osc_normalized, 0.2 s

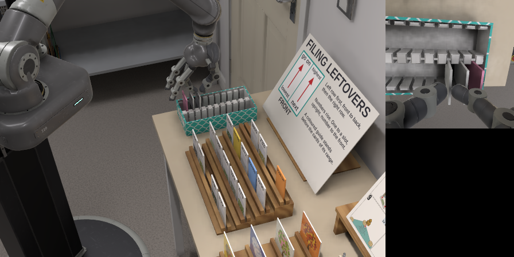R 261 516 899, -8 -10 -99, -66 -74 12, 5, tips 0 -16 176, 30 95 176, 0 12 178, -30 95 176. Base. Camera 1039 -619 1946, -43 61 -67, 84 54 -5

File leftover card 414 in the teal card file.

[0.086, -0.079, 0.146, 0.000, 0.000, 0.000, 0.84, 0.000, 0.000, 0.000, 0.000, 0.101, -0.057, 0.000, 0.018, -0.006, 0.000, 0.101, -0.057, 0.000, 0.000, 0.000]
